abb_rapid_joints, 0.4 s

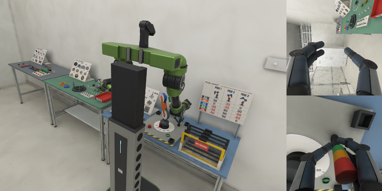R joints -8 26 57 34 -85 78, 612 -99 847, 9 -8 -99, 25 -96 10, 2, tips 0 -11 144, 12 16 146, -12 1 144. L joints 77 -17 140 0 -77 0, 180 661 1176, 22 97 -7, -2 -7 -100, 49, tips 0 34 146, 12 -33 146, -12 -32 146. Torso joints 734. Base. Camera -916 -681 1842, 75 52 -41, 59 -80 6
T_ROB_R: MoveAbsJ [-7.7,26.2,56.6,34.4,-85.4,77.7], vmax, fine, tool0;
T_ROB_R: g_MoveTo 1.8;
T_ROB_R: Set_thumb [0.0,-10.7,143.9];
T_ROB_R: Set_index [11.5,15.7,146.5];
T_ROB_R: Set_middle [-11.5,0.6,144.0];
T_ROB_L: MoveAbsJ [77.4,-17.2,140.4,0.1,-77.3,-0.2], vmax, fine, tool0;
T_ROB_L: g_MoveTo 49.4;
T_ROB_L: Set_thumb [0.0,34.0,145.8];
T_ROB_L: Set_index [11.5,-32.5,146.4];
T_ROB_L: Set_middle [-11.5,-32.5,146.4];
Set_torso [734.2];
Set_base [0.0,0.0,0.0];

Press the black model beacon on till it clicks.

T_ROB_R: MoveAbsJ [-7.6,26.4,56.1,34.4,-85.2,77.6], vmax, fine, tool0;
T_ROB_R: g_MoveTo 8.3;
T_ROB_R: Set_thumb [0.0,-12.1,144.0];
T_ROB_R: Set_index [11.5,18.4,145.7];
T_ROB_R: Set_middle [-11.5,8.6,145.5];
T_ROB_L: MoveAbsJ [77.4,-17.2,140.4,0.0,-77.4,-0.1], vmax, fine, tool0;
T_ROB_L: g_MoveTo 49.2;
T_ROB_L: Set_thumb [0.0,33.8,145.4];
T_ROB_L: Set_index [11.5,-32.8,146.4];
T_ROB_L: Set_middle [-11.5,-32.8,146.5];
Set_base [0.0,-0.1,0.0];
